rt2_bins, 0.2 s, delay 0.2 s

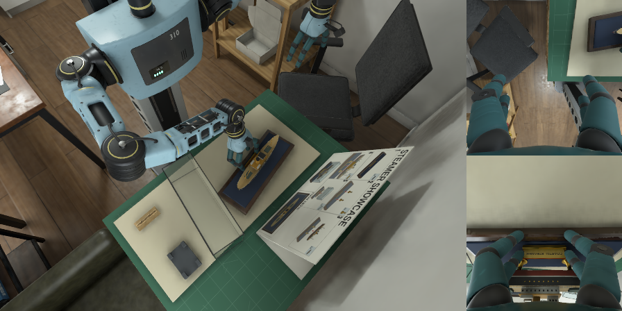R 447 24 872, 30 5 -95, -17 98 -1, 60, tips 18 -39 131, 19 38 131, -19 41 131, -19 -42 132. L 378 366 1083, 0 0 -100, 0 -100 0, 112, tips 19 66 131, 19 -66 131, -19 -66 131, -19 66 131. Base. Camera 702 -278 1687, -32 30 -90, 69 72 0

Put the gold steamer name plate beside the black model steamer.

0 128 127 129 128 128 128 76 128 116 130 128 140 130 128 140 130 128 117 130 128 128 128 128 128 128 0 128 128 128 128 128 128 128 128 128 128 128 128 128 128 128
